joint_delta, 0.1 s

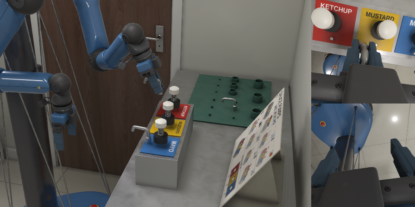R joints -1 -46 140 0 -93 1, 162 -215 92, 0 0 -100, -1 -100 0, 94. L joints -42 16 116 -19 -113 33, 468 -46 258, 43 1 -90, 2 -100 0, 17. Torso joints 786. Base. Camera 786 -1383 925, -21 86 -47, 97 24 1

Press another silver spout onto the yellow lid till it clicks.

R499501500500499501500 L471519421517523553483 B500500500
